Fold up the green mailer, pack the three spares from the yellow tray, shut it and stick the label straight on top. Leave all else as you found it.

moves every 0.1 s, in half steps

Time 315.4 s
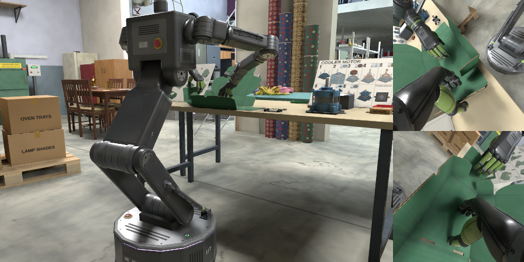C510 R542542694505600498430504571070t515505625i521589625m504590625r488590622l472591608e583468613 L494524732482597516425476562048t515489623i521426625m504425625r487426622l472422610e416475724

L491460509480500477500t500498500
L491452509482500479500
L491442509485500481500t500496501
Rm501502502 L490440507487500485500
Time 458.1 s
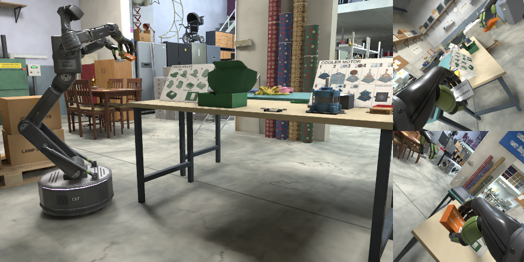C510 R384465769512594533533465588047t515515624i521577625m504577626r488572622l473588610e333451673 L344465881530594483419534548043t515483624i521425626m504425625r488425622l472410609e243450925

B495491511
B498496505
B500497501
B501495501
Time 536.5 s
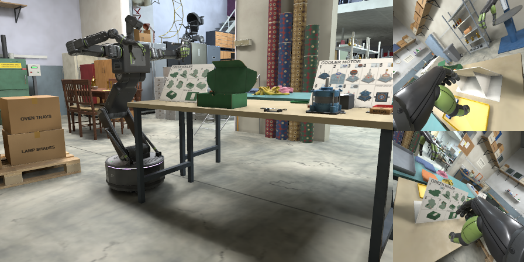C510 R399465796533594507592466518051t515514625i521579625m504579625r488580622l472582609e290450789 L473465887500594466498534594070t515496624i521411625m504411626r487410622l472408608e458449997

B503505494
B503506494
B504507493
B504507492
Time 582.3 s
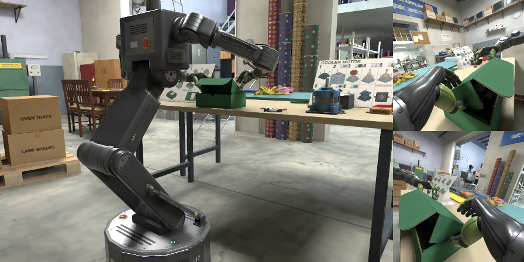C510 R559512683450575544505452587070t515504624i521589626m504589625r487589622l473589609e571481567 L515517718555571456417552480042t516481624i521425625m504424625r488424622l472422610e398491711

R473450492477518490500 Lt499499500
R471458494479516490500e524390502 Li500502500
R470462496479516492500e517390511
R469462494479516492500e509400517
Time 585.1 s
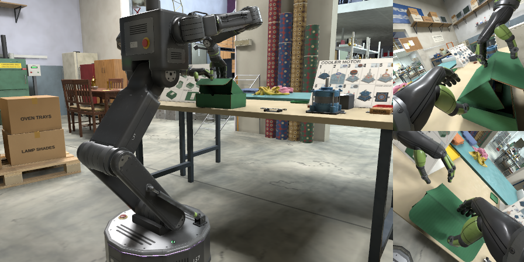C510 R527505690495600492552510585068t515505624i521588626m504588625r487589622l473589609e563436614 L516512729547582468413550501061t515491624i521415625m504416625r488415622l472413610e403485716

L528482528543520511500
L530484526543520511500
L534488521543520511500
Ri500499499 L539496513543520511500
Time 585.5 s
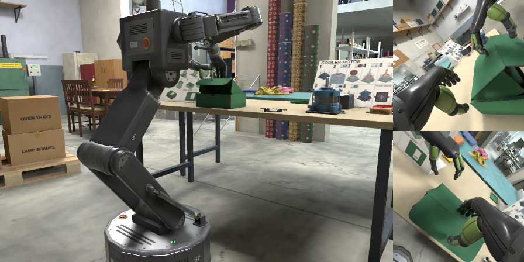C510 R527505690495600492552510585068t515505624i521588626m504588625r487589622l473589609e563436614 L523510736536593489412537529060t515491624i521415625m504416625r488415622l472413610e415479719

L548506498543520509500
L555514488543520509500
L559520485543520511500e568476497
L559520485543520511500
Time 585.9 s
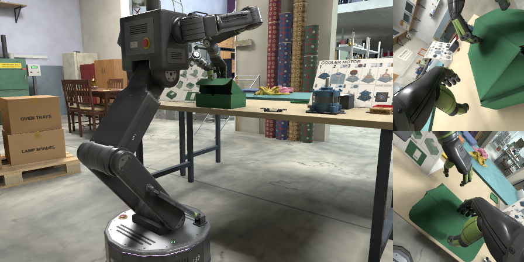C510 R527505690495600492552510585068t515505624i521588625m504588625r487589622l473589609e563436614 L535514735529595514417517552060t515491624i521415625m504416625r488415622l472413610e429474719

Ri500499501 L557522486543520509500
Rm500500501 L549528484537518507500
L529538488522510504500
L509548491510504501500
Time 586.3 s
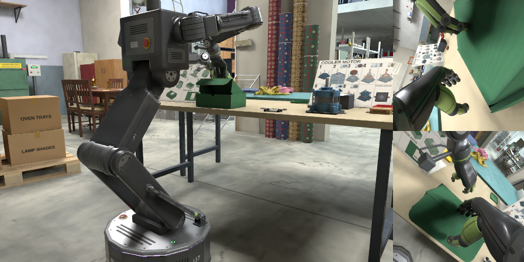C510 R527505690495600492552510585068t515505624i521588626m504589626r487589622l473589609e563436614 L543522734527591532422501563060t515491624i521415625m504416625r488415622l472413610e441473716

L497552492504502500500
L491546491
Rm500499500 L489528487
L489510485
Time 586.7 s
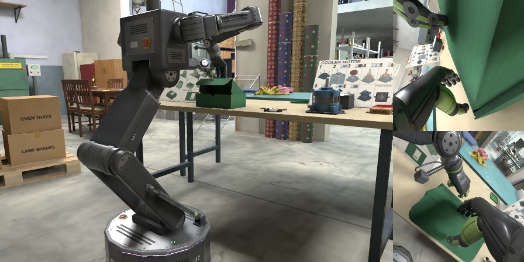C510 R527505690495600492552510585068t515505624i521588626m504589626r487589622l473589609e563436614 L542530732527591533423500564060t515491624i521415625m504416625r488415622l472413610e440478715

L491502489
Ri500500499m500499499
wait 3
Ri500500501
L500496498
hold
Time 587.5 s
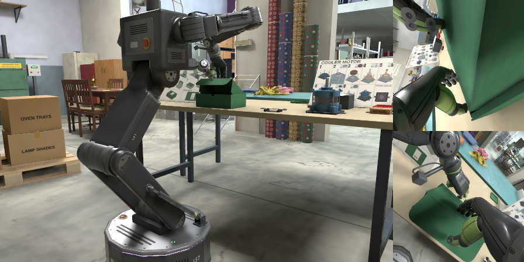C510 R527505690495599492552510585069t515505624i521589626m504588625r487589622l473589609e563436614 L541531731527591533423500564060t515491624i521415625m504416625r488415622l472413610e438478716

L500496498
Ri500499500
hold
Rt500501500m500499500r500499500l499501500
R500502500510500493500t500505500i500495500m500495500r500496500l499497500
R500508502523500484500
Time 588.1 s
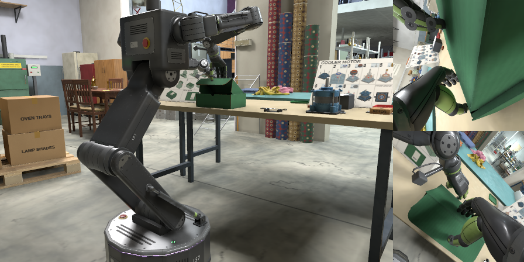C510 R527506691498600497552504585063t515508624i521586625m504585625r487586622l473586610e563436614 L541531731527591533423500564060t515491624i521415625m504416625r488415622l472413610e438478716

R500508500527500484500t500505500i500501500m500495500r500495500l500497500
R498506498523500486500t500504500i500503500m500495500r500495500l500496500e500508502
R500508500519500488500t500504500r500495500
R500506500517500489500t501500500i500499500m500501500 L500498498
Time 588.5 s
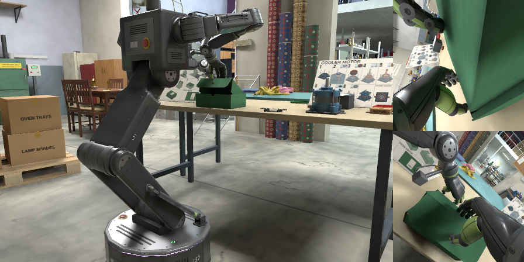C510 R527508692508599514552484584058t514511624i521587625m504580625r487581622l473582610e563438614 L541531731527591533423500564060t515491624i521415625m504416625r488415622l472413610e439478715

R500506498517500489500t501506500i500496500m500501500
R500504500517500489500t501507500m500499500
R500504500513500493500t501507500i500496500r500498500l500498500
Rt501506500i500496500m500496500r500497500l500497500
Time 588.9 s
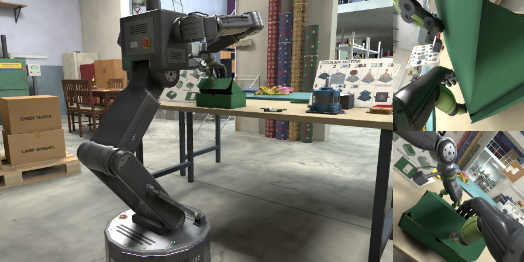C510 R528508692514596524550472582051t515516624i521583626m504580625r487579622l472580610e564441614 L541531731527591533423500564060t515491624i521415625m504416625r488415622l472413610e439478715

Rt501505500i500496500m500496500r500496500l500496500
Rt501506499m500496500
R498500498i500497500m500495500r500497500l500497500
Rt501506499
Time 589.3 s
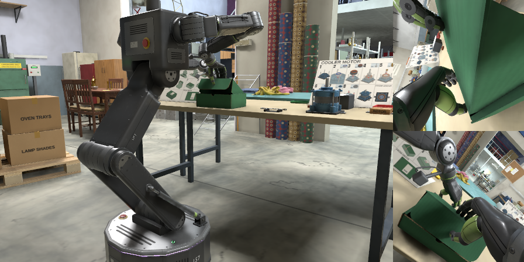C510 R528508692514596524550472582047t515518624i521581626m504579626r487575622l472576610e564442614 L541531731527591533423500564060t515491624i521415625m504416625r488415622l472413610e439478715

Rt500505500i500497500r500498500
Rt500503500l500499500
R500500502502500498500t500505500i500497500m500495499
R503502508
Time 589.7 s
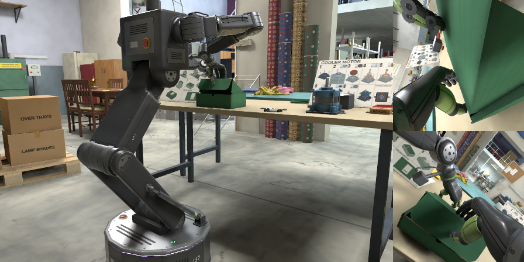C510 R528509693515596525550471581046t515517624i521579626m504577625r487574622l472575610e563442614 L541531731527591533423500564060t515491624i521416625m504416625r488415622l472413610e439478715

R505502508506502496500t500507499i500497499m500495499r500498500l500498500
R504504506512502493500t500509499e498508506
R504504506513500491500i500499500r500498500
R502504504513500491500t501508499l500499500 Li501500500
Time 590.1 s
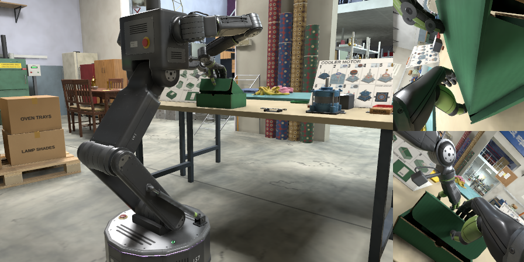C510 R529509694519593531549463579041t514519624i521576625m504574625r487572622l472574610e563443616 L541530731527591533423500563060t515491624i520416625m504416625r488415622l472413610e439478715

R502502504513500493500i500498500r500499500
R502502504512500493500m500498500
R504500504512500493500
R502500504510500493500
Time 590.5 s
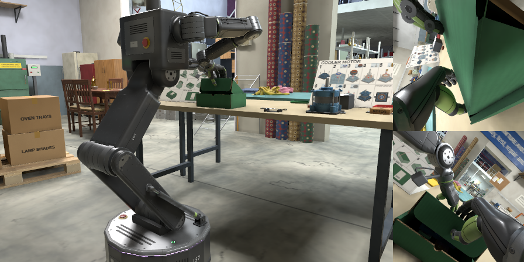C510 R529509695524589539547454576037t514522624i521575625m504572624r487571622l472573610e563446616 L541530731527591533423500563060t515491624i521416625m504416625r488415622l472413610e439478715

R502498504508500495500
hold
hold
R502502500 Li502500500
R498508496502502498500
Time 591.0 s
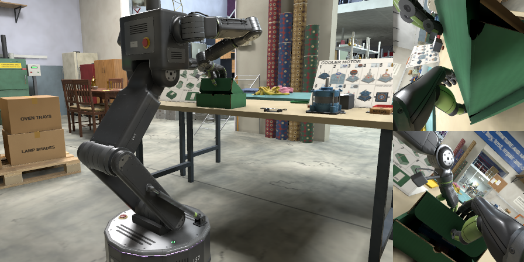C510 R529509696525587542546451574036t514523624i521575625m504572625r487571622l472573610e563447617 L541530731527591533423500563060t515491624i521416625m504416625r488415622l472413610e439478715

R493516492506502496500t502503500e491514513
R491526491511502491500t502504500i500498500m500497500r500498500l500498500 Li501499500
R491530489519500488500
R491532489523500486500t502505499i500498500r500498500l500498500
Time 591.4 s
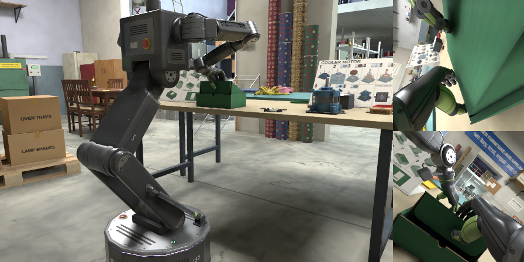C510 R528514694531582548543443570036t514522624i521574625m504572625r487570622l472572610e561453619 L541530731527591533422500563060t515491624i521416625m504416625r488415622l472413610e439479716

R493532490521500486500t502506499
R496520494513500493500i500498500m500497500l500498500e492538505
Rr500498499e498520498
hold
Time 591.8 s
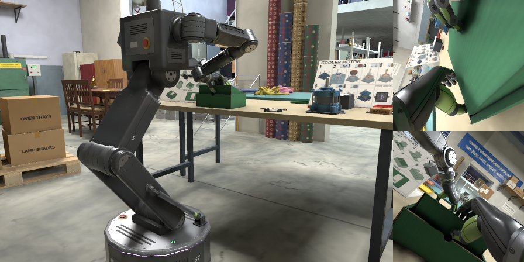C510 R527518693535575556540433563035t514522624i521573625m504572625r487569622l472570610e559460621 L541530731527591533422500563060t515491624i521416625m504416625r488415622l472413610e439478715

hold
R500498500492500505500t501505500i500499500m500498500r500499500
R498496498485500509500t500502500i500499500m500499500r500500501
R498494496481500512500t500499500i500501500m500501500r500501500l500501500
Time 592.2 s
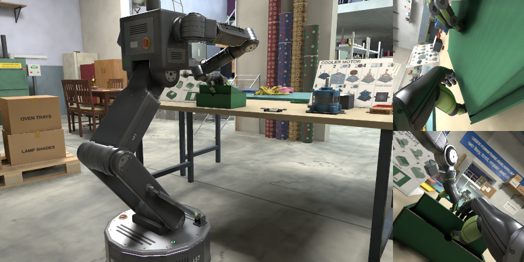C510 R526518693533579552542438567038t514521624i521573625m503572625r487569622l472569610e560459620 L541530731527591533422500563060t515491624i521416625m504416625r488415622l472413610e439478715

R498494496481500514500t500498500i500503500m500503500r500503500l500504500
R496496494481500514500t500497500i500505500m500504500r500505499l500506500
R495498492481500514500t500485500i500517500m500515500r500519500l499521499
R495500492483500511500t501477500i500524499m501524500r501520501l499526496e504482496
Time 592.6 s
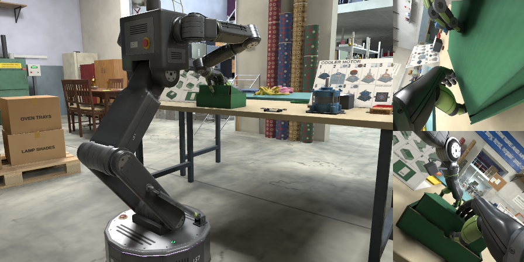C510 R525518691525588540547453575053t514514625i521582626m503580626r487578622l472580610e562455618 L541530731527591533423500563060t515491624i521416625m504416625r488415622l472413610e439478715

R495502492487500509500i500521498m501525498r500518500l500519495e502486498
R493506490488500507500t501491499i500507499m501512499r500512499e500492500
R493510490490500507500i500499501m500501500
R493516490490500507500i500497501m500496501 Li500500501
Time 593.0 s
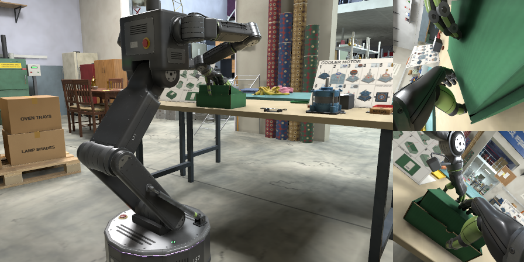C510 R524520690520593531549463579091t515496624i521600625m504602625r487598622l472599605e562453617 L541530731527591532423500563060t515491624i522415625m504416625r488415622l472413610e439478715

R493520488492500505500
R493522488494500502500m500497500
R493524488494500502500i500496501m500496500 Li500501499
R493524490
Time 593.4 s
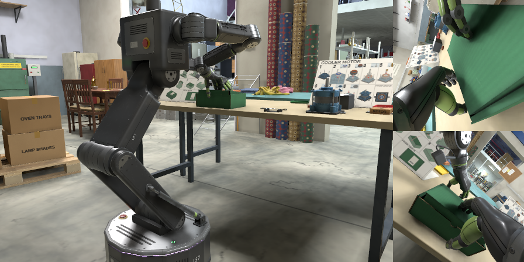C510 R523524688517595527550468580090t515496624i521600625m504601625r487599622l472599605e562456618 L541531731527591533423500563060t515491624i521416626m504416625r488415622l472413610e439478715

R495522490
R495518490i500497501m500496501
R495514492
R498508494
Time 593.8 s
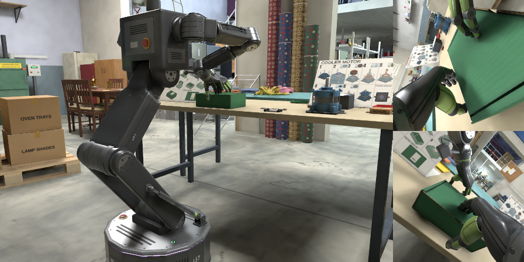C510 R522528686517595527550468580089t515496624i521598626m504600625r487599622l472599605e562459618 L541531731527591533423500564060t515491624i521416625m504416625r488415622l472413610e439478715

R498508494i500498500m500495501
hold
Rm499493501
hold
Rm500492501
R500500496m500492501 L500494498
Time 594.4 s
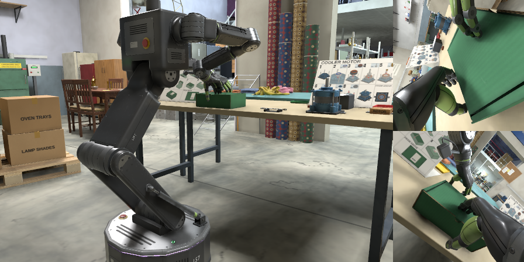C510 R522528686518594528550467580089t515496624i521598625m504601625r487599622l472599605e562459618 L541531731527591533423500564060t515491624i521416625m504416625r488415622l472413610e439478715

R504478498e506476496 L502470502
R512450497m500492500e513454487 L502444504
R533430487i500501500m500499500e527444460 L494426500e502486506
R556428472m500504500e539444431 L484420495e483460515
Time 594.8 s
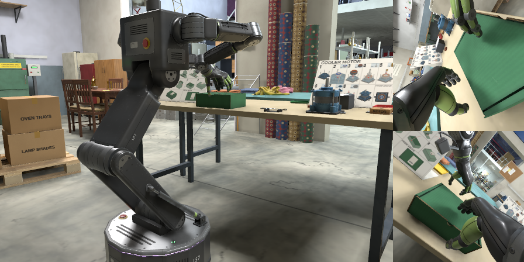C510 R525520685517595526550469581085t515496624i521597626m504593626r487599622l472599605e564452614 L541521732527591533423500564060t515491624i521416625m504416625r488415622l472413610e438475717

R573428460m500505500e543444408 L467412489e466442525
R581430452i500501500e542446392 L455402483
R580430450500498500500e533450383 L448400480
R576430448500494500500e524454372 L450406482
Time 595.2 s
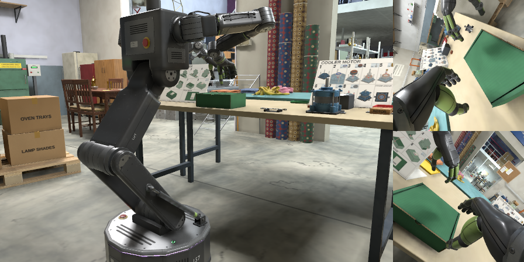C510 R540506677517595526550469581088t515495624i521598626m504598626r487599622l472599605e573440592 L534503730527590533423500563060t515491624i521416625m504416625r488415622l472413610e429464722

R565428439500482500500e514464348 L469444488
R553424430502468500500e499474330 L490480495
R543426429502462500500e483490335
R535430431502460500500e471502354 L500498500
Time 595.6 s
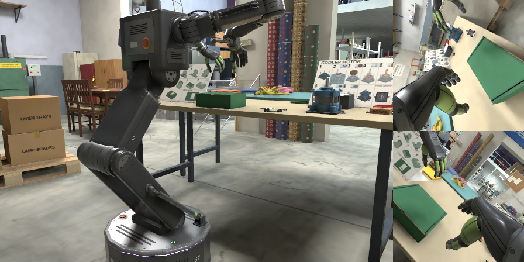C510 R555489662511595530532468589088t515495624i521599626m504598626r487599622l472599605e573434557 L529493728527590533423500563060t515491624i521416625m504416625r488415622l472413610e425461723

R529436438502462500500 L498498500
R526440444502466500500
R524444448502468500500
R524442446502466500500e478548446
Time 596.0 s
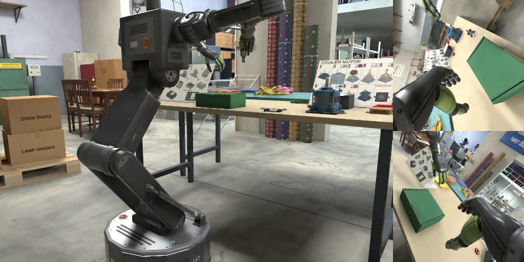C510 R561476649503594533508466594088t515495624i521599626m504598626r487599622l472599605e566439534 L529493728527590533423500563060t515491624i521416625m504416625r488415622l472413610e425461723

R528440442500462498500
R526444442500464498500
R511462465500478500500
hold
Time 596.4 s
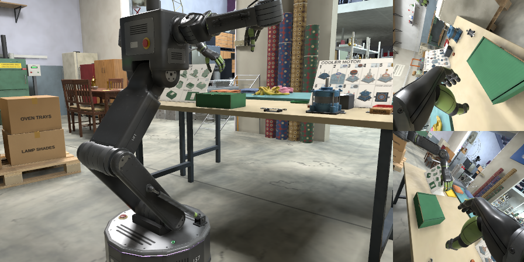C510 R566465638495594535487465593088t515495624i521599626m504598626r487599622l472599605e563446527 L529493728527590533423500563060t515491624i521416625m504416625r488415622l472413610e426461723

R496500500498498500500
hold
hold
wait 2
R496498500 L496498500
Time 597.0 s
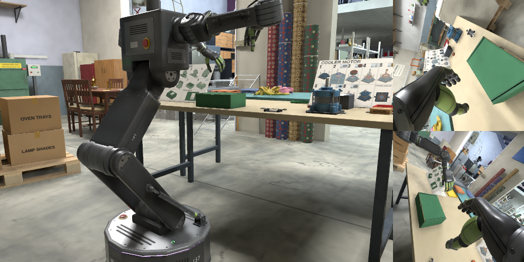C510 R566465638495594534486465593088t515495624i521599626m504598626r487599622l472599605e563446528 L529493728527590533423500563060t515491624i521416625m504416625r488415622l472413610e426461723

hold
hold
R496498500
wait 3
L500500496498500498500
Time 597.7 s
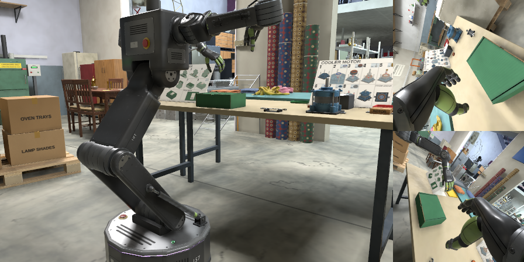C510 R566465639495594534486466593088t515495624i521599626m504598626r487599622l472599605e563446528 L529493728527590533423500563060t515491624i521416625m504416625r488415622l472413610e425461723

L505500490493498492500
L511498483491498487500e494502500
L514498479487496483500e488498501
L516496473482496479500e486502501
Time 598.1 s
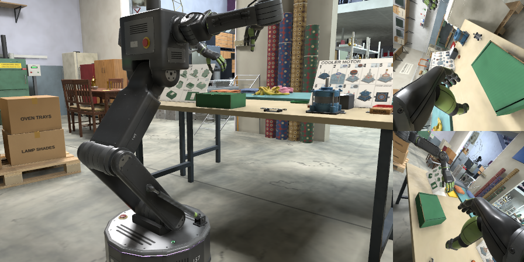C510 R566465639495594534486466593088t515495624i521599626m504598626r487599622l472599605e563445528 L532493725534590527422511562060t515491624i521416625m504416625r488415622l472413610e424461723

L518498469478494478500e486504501
L520494468476490474500e484504501
L518492469472488470500e480504502
L514492469468486470500e480504502
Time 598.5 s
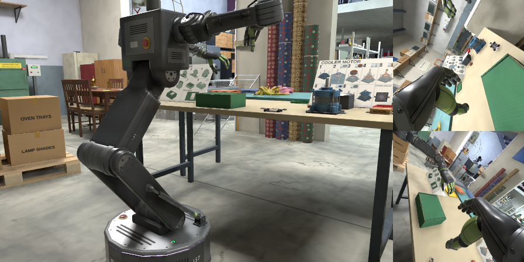C510 R566465639495594534486466593088t515495624i521599626m504598626r487599622l472599605e563446528 L538492716552585512423540549060t515491624i521416625m504416625r488415622l472413610e420462723

L510488475463482469500e476508500
L505486482459478469500e476508500
L497488492458474471500e476506500
L492492503458472471500
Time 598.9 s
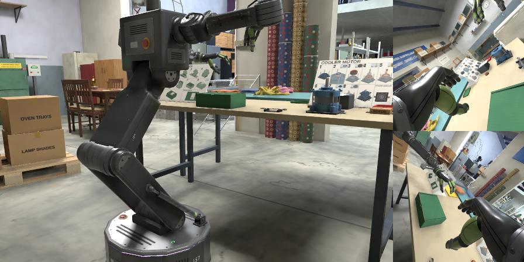C510 R566465639495594534486466593088t515495624i521599626m504598626r487599622l472599605e563446528 L540489713569572499429568519060t515491624i521416625m504416625r488415622l472413610e415463723

L487494513460470473500e474510498
L480500522460466475500
L474504530462464479500
L469508535464464481500e478506498
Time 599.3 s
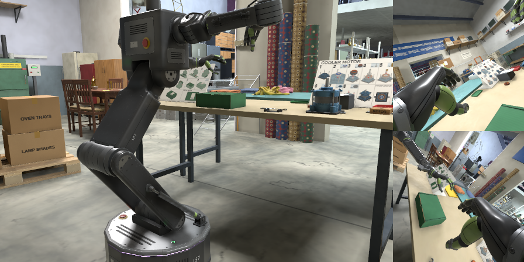C510 R565465639495594534486466593088t515495624i521599626m504598626r487599622l472599605e563445528 L536489717580560498441579485060t515491624i521416625m504416625r488415622l472413610e409465722

L463512537469464484500e480502498
L461516537473466486500e484498499
L461518535477468490500e486498499
L462518531479472492500e488500499
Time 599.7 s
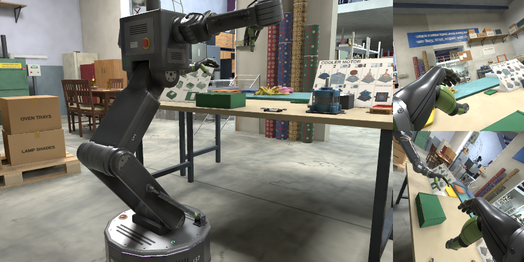C510 R565465639495594534486466593088t515495624i521599626m504598626r487599622l472599605e563446528 L528493726585551509459577452060t515491624i521416625m504416625r488415622l472413610e405465722

L468514527485476493500e490500499
L473512520490482497500
L481508512494490498500
L490504505496496498500
